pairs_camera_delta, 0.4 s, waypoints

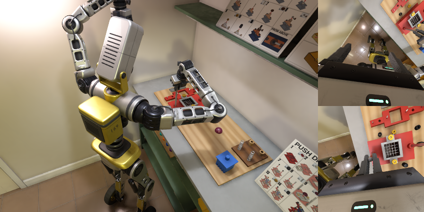R 112 -111 1216, -15 46 87, 92 -27 30, 11. L -202 -423 1110, 0 75 66, 81 39 -44, 110. Base. Camera 987, 0 -75 -66

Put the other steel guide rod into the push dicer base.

R: position x=+0 y=+14 z=+13 rotation rx=+0.0 ry=+0.0 rz=-0.1 grip=-11 | L: position x=+0 y=+0 z=+0 | base forward=+0 left=+0 turn_left=+0.0
